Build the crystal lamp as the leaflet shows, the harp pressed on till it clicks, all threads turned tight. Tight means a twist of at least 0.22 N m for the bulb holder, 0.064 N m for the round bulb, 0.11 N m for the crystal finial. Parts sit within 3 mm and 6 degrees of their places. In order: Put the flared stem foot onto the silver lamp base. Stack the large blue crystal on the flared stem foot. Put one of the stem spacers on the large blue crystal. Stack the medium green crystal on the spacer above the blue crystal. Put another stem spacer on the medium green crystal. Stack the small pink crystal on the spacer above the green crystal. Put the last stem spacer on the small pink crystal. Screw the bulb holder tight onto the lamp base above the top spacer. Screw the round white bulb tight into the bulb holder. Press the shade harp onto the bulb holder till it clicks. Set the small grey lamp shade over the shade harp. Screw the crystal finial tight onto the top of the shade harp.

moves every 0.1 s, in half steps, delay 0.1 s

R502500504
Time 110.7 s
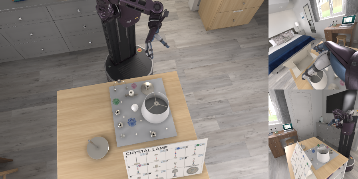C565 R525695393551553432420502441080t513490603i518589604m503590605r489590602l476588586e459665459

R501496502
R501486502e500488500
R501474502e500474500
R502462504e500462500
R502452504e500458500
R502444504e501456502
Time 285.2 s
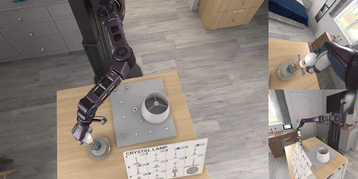C565 R438729299501600500451501413031t512509604i513570605m505536562r492534555l482533550e484681377

R499500503499392503500
R501498502500390500500t501505500i500495500
R501496502500390500500
R499498503498396501500t500505500
R502502506500432500500t500501500i500499500e415542493
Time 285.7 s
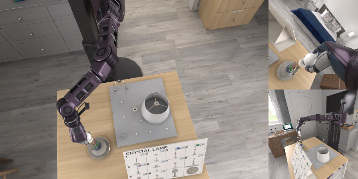C565 R437728299500600500544500410027t513512604i513566605m505536562r492534555l482533550e465677374

R503504507502476499500t500505500i500495500m500500499r500500499
R504498505500534500500t500509499i500490499m500500497r500500497l500500498e533468502
R504498505500580500500t501512498i501488498
R507500506502604499500m500500497
R504502505503610501500t502514498i502487498m500500497r500500498l501500498
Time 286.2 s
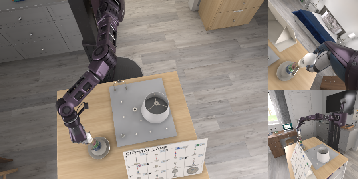C565 R437729299501600500529500404024t512514604i512565605m505536560r492534553l482533548e464675374

R504500505501610502500r500500498
R503500503501608502500m500500497r500500498l501500498
R503500503501604502500
R503500501501602502500t503511498m500500497r499500498l500500498
R503500501499586503500t501506499i500492499m500500499r500500499l500500499
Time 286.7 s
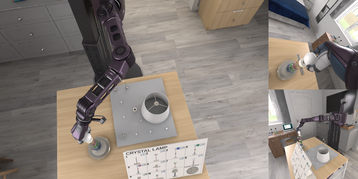C565 R437729300501600501438501421024t511515604i513565606m505537556r492534551l483533546e484679377

R501500502499548503500t500501500i500499500m500500501r500500501l500500501
Rt500498500i500502500m500500502
R501500502500502500500t501497500i501504500r500500501
Rt501496500i501504500
R501498502i500503500
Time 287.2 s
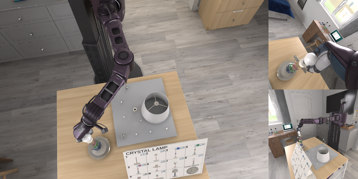C565 R437729299500600500418500443028t511511604i513568606m505537556r492534551l483533546e484686376

Rm500500502r500500501l500500501
R500498504500482500500t501499500i499500500m500500504r500500502
R502498504500446500500m500500505l500500501
R502498504500414500500r500500502l500500501
R502498504498400501500m500500502l500500501
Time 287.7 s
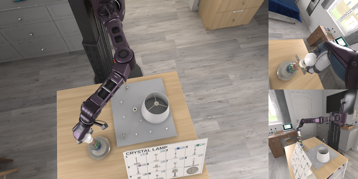C565 R437729299500600500428501430031t512509604i513570606m505536560r492534553l482533547e485684376

R497498503498398501500m500500501r499500502l500500501e441444494
R497500503500394500500l500500502
R499500503500388500500t500505500i500496500
R500498500498386501500r500500501
R500496500498392501500t500505500i500496499
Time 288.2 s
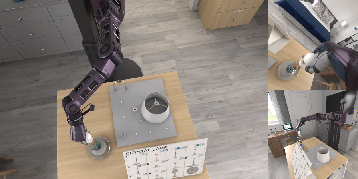C565 R437729299500600500523500403029t512511604i513568606m505536562r491533555l482533550e470673375

R502502506500424500500t500501500i500499500
R506506509502470499500t500505500i500495500r500500499
R504500505500528500500t501509499i501491499m500500498r500500498l500500498e529474503
R504498505500576500500t501512499i501487498m500500497r500500497l501500498
R506500509500602500500i501489498
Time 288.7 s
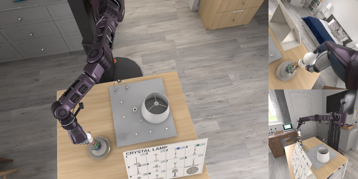C565 R437729299501600500548499412025t512513604i513564605m505536561r492533554l482533549e458679373

R505500507503610501500t501514498i501488498m500500497r500500498l501501498
R504500505503612501500t503513498m500500497r500500498
R503498503501608502500t503512498r500500498l500500498
R503498501499604503500m500500497r500500498l500500498
R503500501499602503500
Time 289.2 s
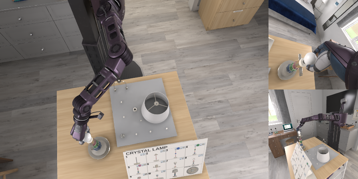C565 R437729300501600501464501407024t511515604i512565605m505537557r492533551l482534546e481675376

R503500501499588503500t502508499i501491499m500500499
R501498502501554502500t500502500i500498500m500500501r500500501l500500501
Rt500499500i500502500m500500502
R501498502500504500500t500497500i500504500
Rt501497500i500504500
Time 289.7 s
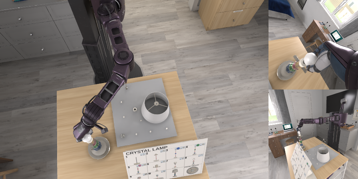C565 R437729300500600501418500443026t511513604i512567605m505536556r492533551l482533546e484686376

Rt501497500
Ri500501500m500500502r500500501l500500501
R501498502500488500500m500500503r500500502
R501498502500452500500t501499500m500500504r500501503l500500501e504468505
R502498504500420500500m500500503l500500501
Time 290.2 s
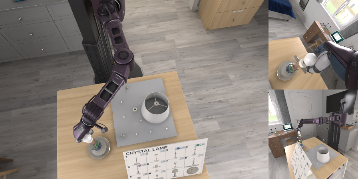C565 R437729299500600501422501438031t512510604i512570605m505536559r492533552l482533547e484686376

R500498504498404501500m500500502r500500502l500500501
R498498505498400501500l500500501
R497500503498398501500m500500501r500500501l500500501e425460491
R501500502500390500500t500501500i500499500l501499502
R500500500498388501500t500505500i500495500
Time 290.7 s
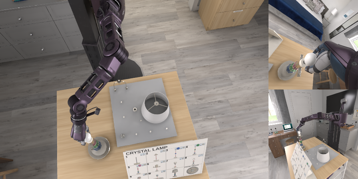C565 R437729299501600500497500400031t512509604i512570605m505536562r492534555l482533548e476671376

R498498501498392501500
R502500506500414500500t500505500i500495500
R506504509503452501500t500501500i501498500
R505502507500506500500t500505499i501494499m500500499r500500499l500501499
R503498503500560500500t501510499i502489499m500500497r500500497l500500498
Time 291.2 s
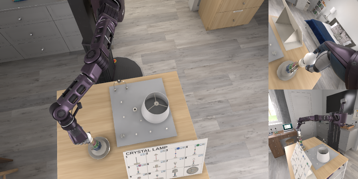C565 R437729299500600500561500420026t513512605i512566605m505536562r492534555l482532550e454680373

R505498507501594502500t501511498i501488498e586442510
R505500507503606501500t501513498i501488498m500500497l501500498e591460517
R504500505503608501500t502513498i501487498m500500497r500500498l501500498
R503500503501606502500r500500498
R503500503499602503500m500500497r500500498l500500498
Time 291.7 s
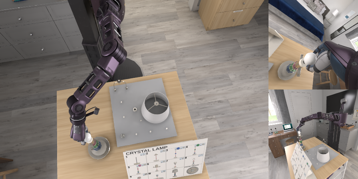C565 R437729299501600501481501402024t512514604i512565605m505536558r492534552l483533547e474671376

R503498503501600502500
R503498501500596500500t502510499i501488498m500500498r500500498
R501500502499572503500t501504500i501494500m501500500r500500499
R501498502499536503500t500499500i500501500m500500501r500500501l500500501
Rt500498500i500503500
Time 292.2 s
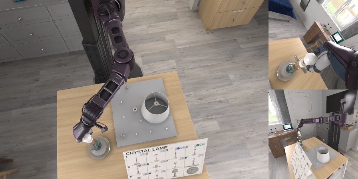C565 R437729300500600500420500440025t511513604i512565605m505536555r492534550l482533545e484685376

Rt500496500i500504500
Rm500500501
hold
Rt501499500m500500503r500500502l500500501
R502498504500472500500m500500504r500500503l500500502
R502500504500432500500m500500504l500500503e500448504
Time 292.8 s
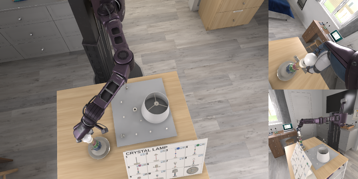C565 R437729299500600500418500443031t511509604i512569606m505536557r492534552l482533546e484685376

R502498504500408500500m500500503
R500498504500402500500r500500502
R497500503500400500500l500500501
R497500503500396500500
R499500503498390501500t500505500i500496500m500500501
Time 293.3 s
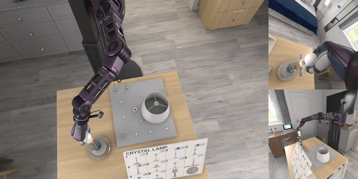C565 R438729299501600501478501402031t512509604i512569606m505536562r492534555l482533549e477671376

R501498502498390501500
R501498502498396501500i500495500
R502502506500432500500t500501500i500499500
R505504507500476500500t501505499i501495499m500500499r500500499
R504498505500534500500t501509499i502490499m500500497r500500497l501500498
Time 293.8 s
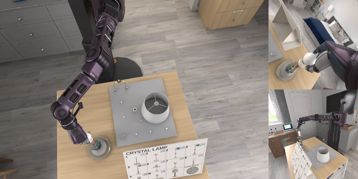C565 R437729299500600500560499420026t512512604i512566606m505536563r492534556l482533550e455679373

R504498505501580502500t501512498i502488498
R507500508503602501500i501489498m500500497e590448515
R505500507503610501500t501514498i500488498m500500497r500500498l500500498
R504498505500608500500t503512499r499500498
R503498503499602503500m500500497r499500498l500500498
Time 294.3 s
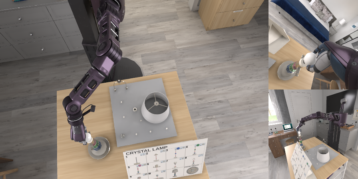C565 R437730299501600501499501400024t511514604i513565605m505536559r492534553l483533548e472669376

R503498501501600502500r500500498l501501498
R503498501500600500500
R501500502498588501500t502507499i501491499m500500499l500500499
R501500502499554503500t500502500i500498500m500500501r500500501l500500501
Rt500499500i500502500
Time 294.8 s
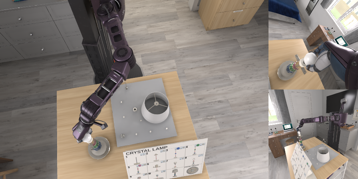C565 R437730300501600500427501431024t511514604i512565605m505536556r492534550l483534545e484683376

Rt500497500i500504500l500500501
R501498502t500497500i500504500
Rt501497500
Rm500500501r499500501l500499501
R502498504500490500500i501500500m500500503r500500502l500500501
